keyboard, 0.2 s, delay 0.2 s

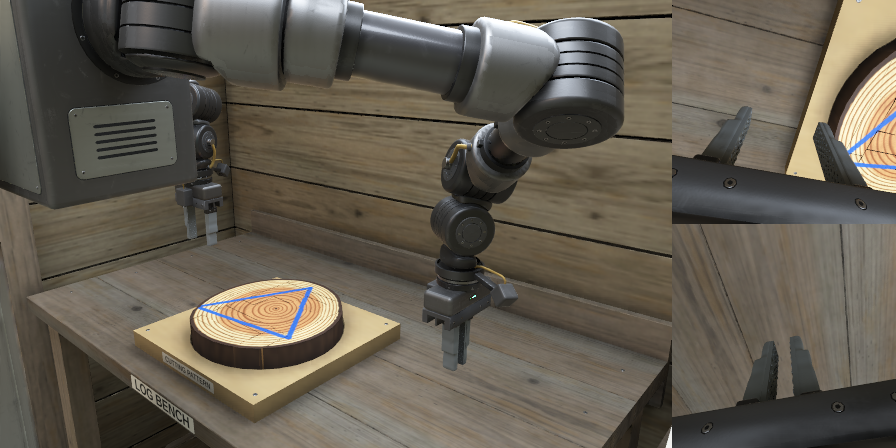R 172 447 779, 0 100 0, -69 0 -73, 14. L -299 390 1216, 0 100 0, 73 0 -68, 64. Base. Camera 556, 0 29 96, 100 1 0

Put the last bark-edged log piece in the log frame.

esc
